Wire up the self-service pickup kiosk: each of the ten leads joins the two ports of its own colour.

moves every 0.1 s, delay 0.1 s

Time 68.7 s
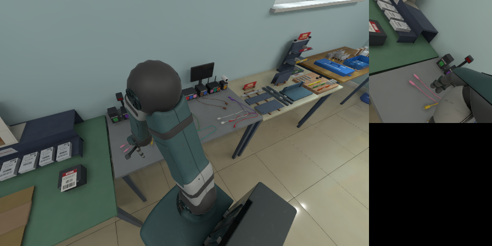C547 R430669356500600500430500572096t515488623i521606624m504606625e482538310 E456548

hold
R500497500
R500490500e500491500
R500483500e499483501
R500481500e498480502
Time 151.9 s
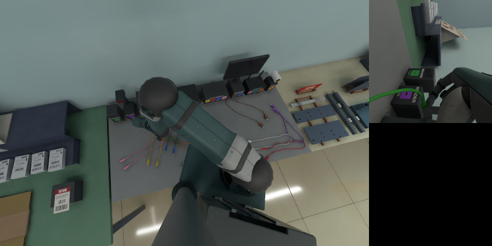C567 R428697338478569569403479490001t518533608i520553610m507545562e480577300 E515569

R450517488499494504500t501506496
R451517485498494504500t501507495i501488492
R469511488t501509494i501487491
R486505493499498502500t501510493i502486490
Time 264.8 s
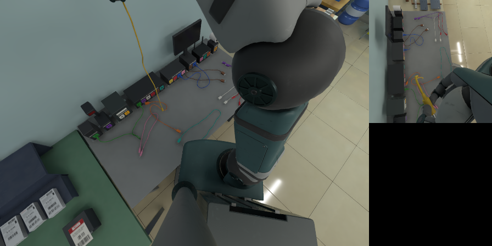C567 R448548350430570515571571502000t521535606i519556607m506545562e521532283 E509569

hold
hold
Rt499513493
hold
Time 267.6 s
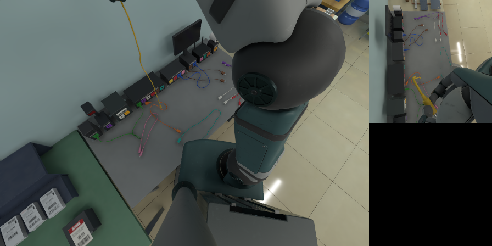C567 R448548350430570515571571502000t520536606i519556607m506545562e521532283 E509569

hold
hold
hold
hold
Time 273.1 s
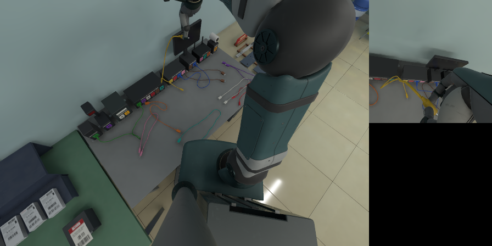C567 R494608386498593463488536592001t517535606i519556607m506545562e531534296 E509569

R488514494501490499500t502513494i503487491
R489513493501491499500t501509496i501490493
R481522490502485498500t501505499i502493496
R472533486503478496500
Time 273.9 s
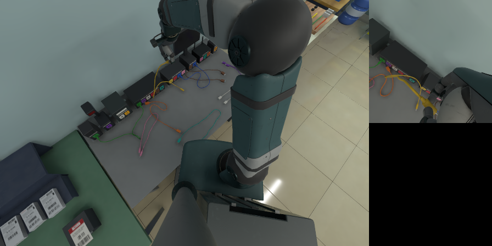C567 R479628378521594472450535579001t517535607i520556608m506545562e523537299 E509569

R465541482504472496500t501511494i502488492
R466540482504473496500t502513494
R470535483504476497500t502513494i503487491
R476528486503481497500
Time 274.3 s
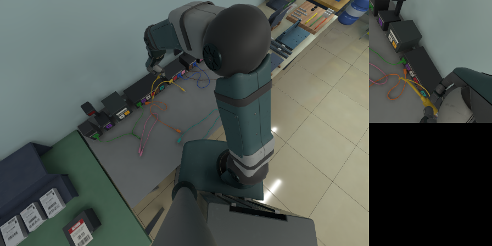C567 R466645372536593489425535555001t517535606i519556608m506545562e514542303 E509569

R486516491502489499500
R492508495501494500500t501509496i502490493
R486516492502488499500t500505498i501493496
R475531486504479497500
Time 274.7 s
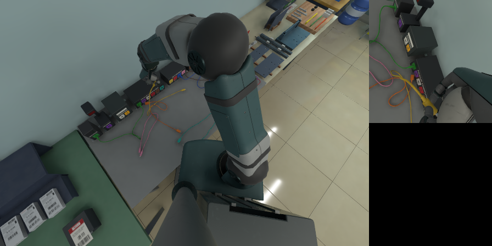C567 R458655368540592502415536537000t518535606i518557608m506545562e509545304 E509569

R466541482505473496500i502492495
R465542481505472496500t501506497
R466541481505472496500t501508497
R466541480506472497500t501509496i501490494
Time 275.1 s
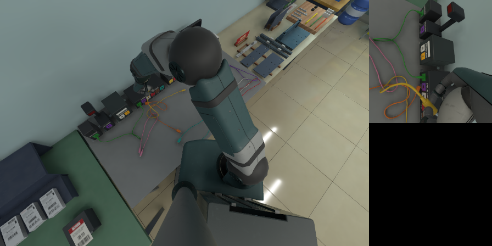C567 R448667363541589518409539513001t517535607i519556608m506545562e499553306 E509569

R465542480506472497500t501511495i501489493
R465542480506473497500t502512494i503488492
R468539481505475497500t502513493i503487491
R473533484505479498500t502513494
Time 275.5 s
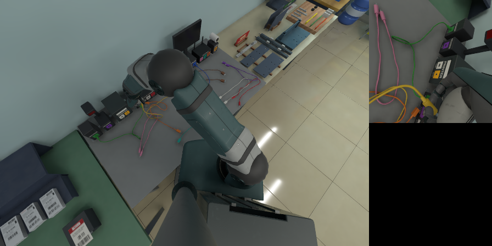C567 R432687356533584543414545477001t517535606i518556608m506545562e487564306 E509569

R484520490503487499500
R492509494502493500500
R487514492502490499500t501511495i502488492
R477528488504483498500t501506498i502492495
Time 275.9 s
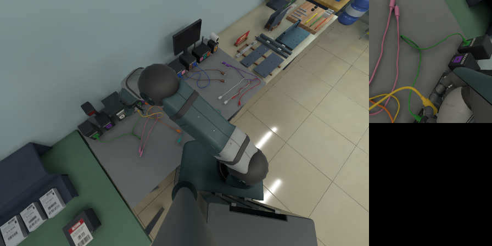C567 R424696352525581553422549461000t518536606i519557608m506545562e480572305 E509569

R468539486505478498500t501505498
R467541488506478498500t501507497i498491494
R471534496505484499500t502509496i500490493
R476526503503490500500t502511495i502489493
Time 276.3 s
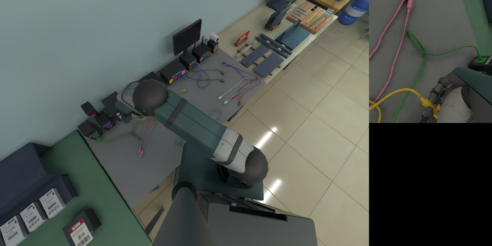C567 R412710348511577563436554445001t517535606i519556608m506545562e473586304 E509569

R482517508t502512494i503488492
R488512509t502513493i503487491
R494505506t502511495i503488492
Rt501510496i502490493
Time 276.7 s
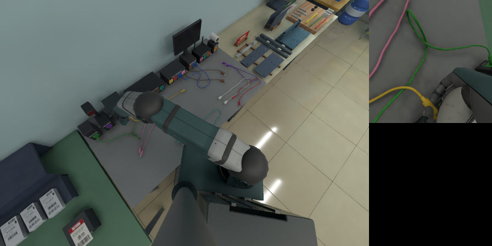C567 R405717350506575566442556441001t518535606i519556608m506545562e469599304 E509569

Rt501505499i502493496
R500500500
hold
hold
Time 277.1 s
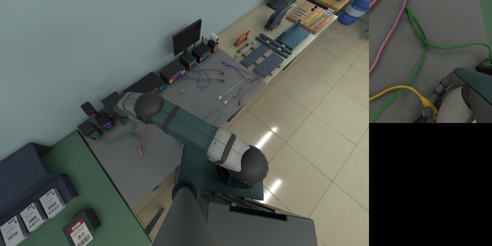C567 R403718351506575566442556441001t518535607i519556608m506545562e469600305 E509569

R504496497
R507491493i500494496
R509485487
R509481482499502502500t501505498
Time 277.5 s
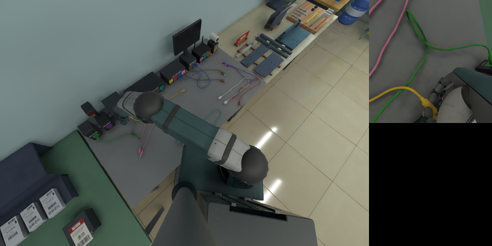C567 R405717350506575566441556441001t518534607i520556608m506545562e469597304 E509569

R506475477499505505500i501495497
R504472474499506507500
R502480482499505505500t501506497i501494496
R501490490499503502500t501507497i501493496
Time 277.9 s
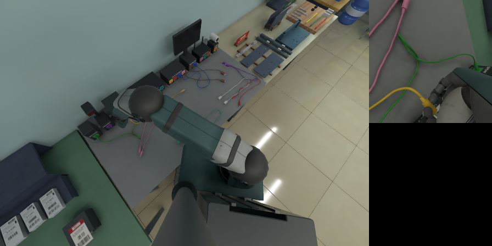C567 R407708342505576565435552444002t518534607i519556608m506545562e471584300 E509569

R499489486498505504500t501506497i501494496
R499481474497508508500t501505498i501495497
R500479462496511512500
R500485459495511513500t501506498
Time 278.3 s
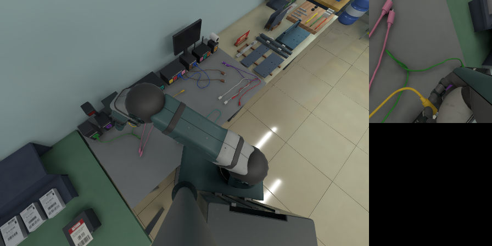C567 R407702334504578563427545448001t518534607i519556608m506545562e473576295 E509569

R500493472496508509500t501507497i501493496
R499499486498504505500t501508496i501492495
R499502486497504505500t501507497i501493496
R500505477496506508500t500504498i500495497
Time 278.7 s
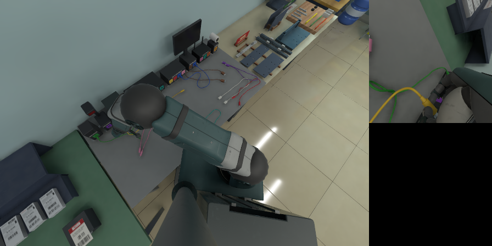C567 R407698323500581558416532455001t518535607i519556608m506545562e473570290 E509569

R500512466494508511500
R500520462492509512500i501495497
R500520470493507510500t501506498
R500516481495504506500t501507497i501494496
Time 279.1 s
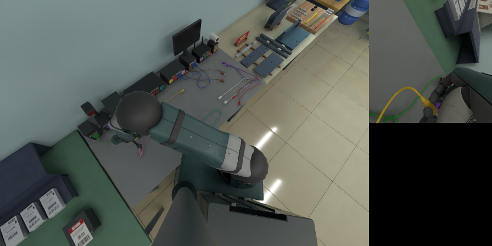C567 R406703311495585552409517463002t518534607i519556608m506545562e471572286 E509569

R499514487497503505500t501508497i501493496
R499517487497503505500t501505498i501495497
R498525487496504506500
R497530489495505506500
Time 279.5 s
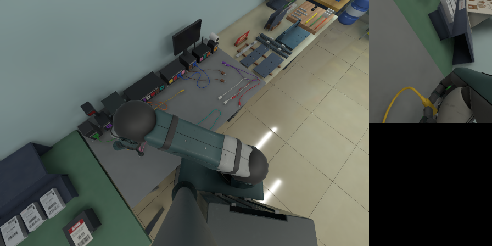C567 R406710304490588547406507467001t518535607i519556608m506545562e467577284 E509569

R498523494
R498511499499501502500
R498506504500501501500
R498509507501501501500
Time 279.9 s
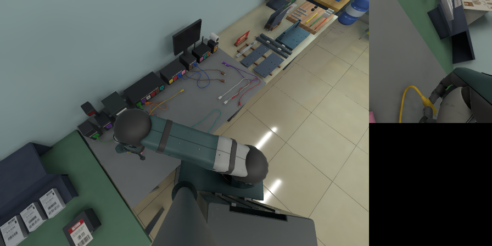C567 R405719301487589544404500471001t518535607i519557608m506545562e464586283 E509569

R496513511503499501500
R496514512505498501500
R497509508
R499504504502499501500
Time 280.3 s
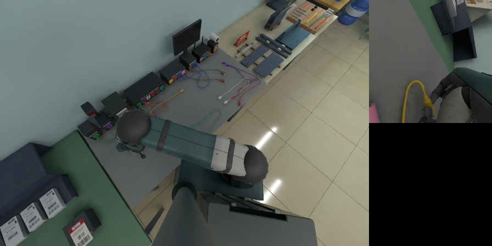C567 R403723305486587547404500471002t519534607i519557608m506545562e463591285 E509569

R498504504503498501500
R498507508505497502500
R497507510505497502500
R497505510504498501500
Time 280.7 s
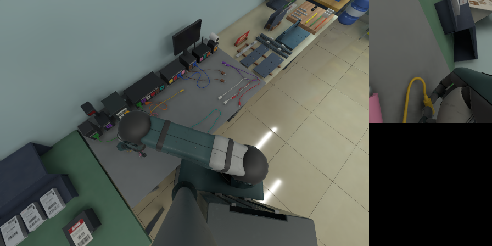C567 R402725307484585549405500469002t519534607i519557608m506545562e462595287 E509569

R497503508503499501500
R498502506502499501500
R499502504i501494497
Rt500507497i502493496
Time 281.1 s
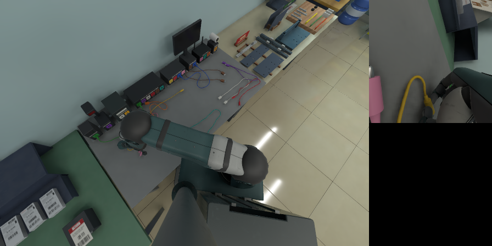C567 R401727311481582554406500466002t518534607i519557607m506545562e462597288 E509569

Rt500508497i502492496
Rt500509496i501491495
R501501501500500500500t501510496i501490495
Ri502490494
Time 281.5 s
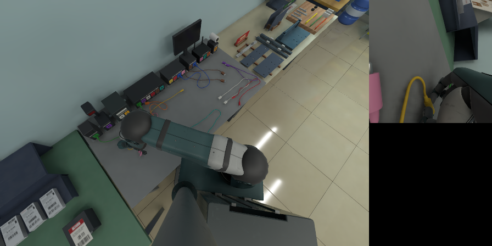C567 R401727311481582554406500466002t518534606i519557608m506545562e462597288 E509569

R500500501t501512494i502488493
R500494500t501514493i502487492
R502489500
R501481502501500499500t503513494
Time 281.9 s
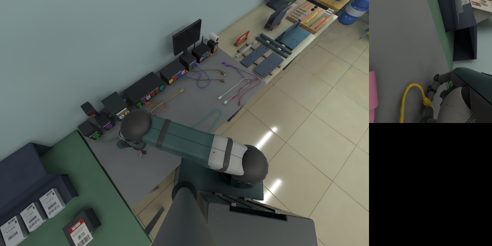C567 R401726311481582554406500466000t517536606i525555607m506545562e462596288 E509569

R502475505502499498500t504508497i499490494
R503469511504497495500t504505498i499493495
R503469515505496493500
R502479511503498494500t502506497
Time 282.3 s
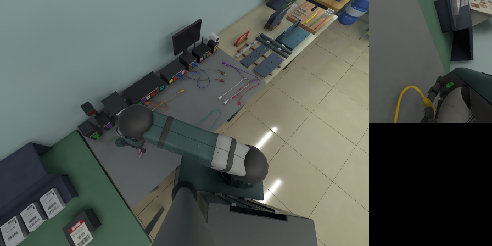C567 R402716314482581556407504464001t517535606i521557608m506545562e465587288 E509569

R502491507501499497500i500494496
R502492509502498496500i501493496
R503487515504496493500i501494496
R505484522506494490500i501494497
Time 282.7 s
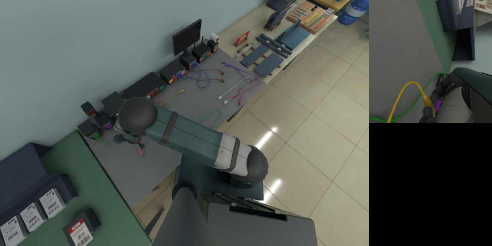C567 R403710318486580558408512462002t518534607i519557607m506545562e468581290 E509569

R506486526506493488500
R504491522505494490500
R503496514503496493500
R503499510502497495500
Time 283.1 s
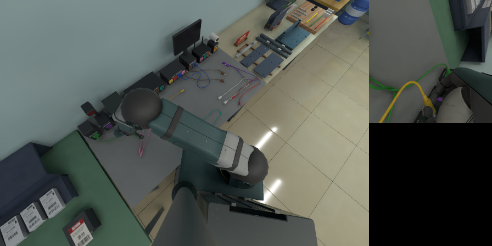C567 R405704327492577563415528455002t518534607i519557608m506545562e471577292 E509569

R503501511502497495500
R504504519503494492500
R505507525504492489500
R506510525504492489500
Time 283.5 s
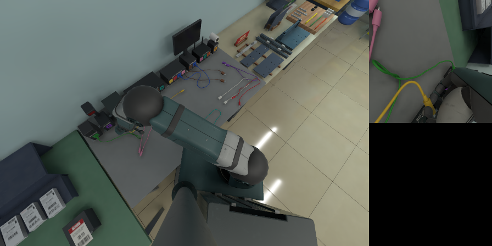C567 R406705331494576565419535453002t518534607i519557608m506545562e471577295 E509569

R505511519503493491500i501493496
R503506510
R501504506501498497500i501494496
R500510512501497496500
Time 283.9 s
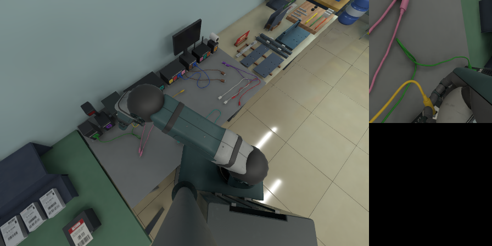C567 R408709340497573568431548446002t518534607i519557608m506545562e471582299 E509569

R499518520501496494500i501494497
R495520522501497495500i501493496
R490516520501498497500i501494497
R489512515
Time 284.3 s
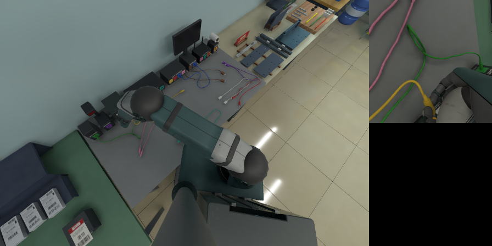C567 R407714347499572569437553444002t518534607i519557607m506545562e470589302 E509569

R491509511500501500500t500508497i501493496
R495505506t501509496i502491495
R498502502500500500500t500506498i501494497
Rt500506497
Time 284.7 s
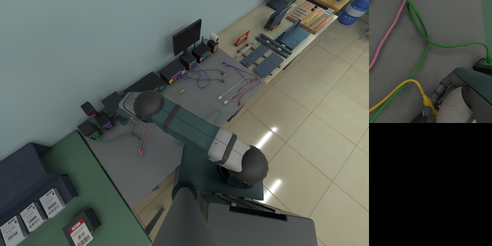C567 R403718351500572569437554444002t518535607i519557607m506545562e470597304 E509569

hold
hold
R500500501499500498500
R499500501498500496500
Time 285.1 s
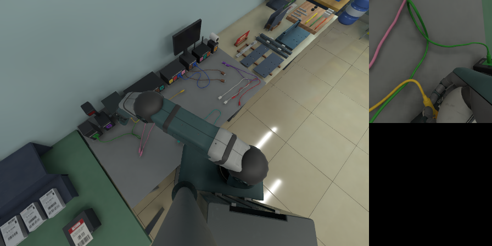C567 R403718352500572569437554444002t518534607i519557608m506545562e469597304 E509569

R498500502497501495500
R498501502497501495500
R499501502497501495500
R499500502497500495500
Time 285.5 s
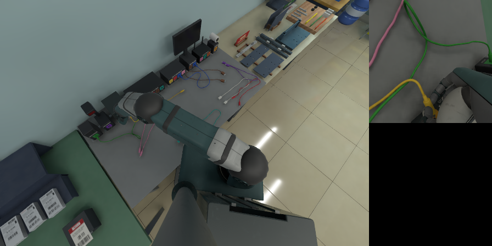C567 R403719352505575566440556442002t518534607i519557608m506545562e469600305 E509569

R498500502497500495500
R498500502498500496500
R498500502499501498500
R499500502
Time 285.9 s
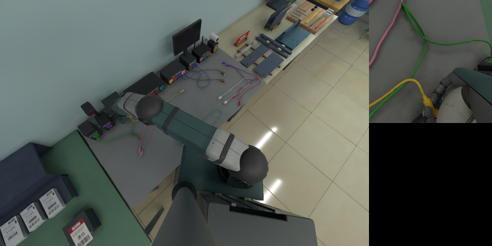C567 R402719353510577564444557440002t518534607i519557608m506545562e469604305 E509569

R498499503
R498499503500500500500
R498499502
R499499501
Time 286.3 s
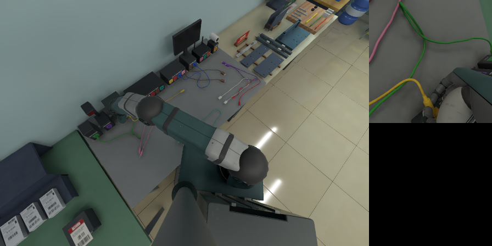C567 R401719354511577563444557440002t518534607i519557608m506545562e469606305 E509569

R499501501
R499502501
Rt500507497i501493496
R499500502i501494497
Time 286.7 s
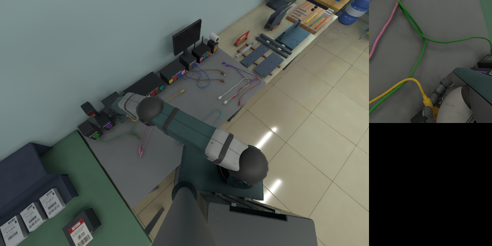C567 R401719354511577563444557440002t518534607i519557608m506545562e469607306 E509569

R498499502
R498499503i501493496
Rt500509496i502492496
Rt500510495i502491495
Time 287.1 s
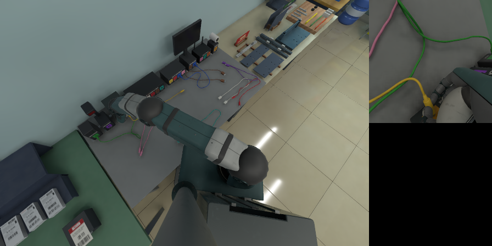C567 R400719355511577563444557440002t518535607i519557608m506545562e469608306 E509569

Rt500511494i502489494
Rt500513493i502488493
Rt501516491i503485491
R498499501t502518489i504484489
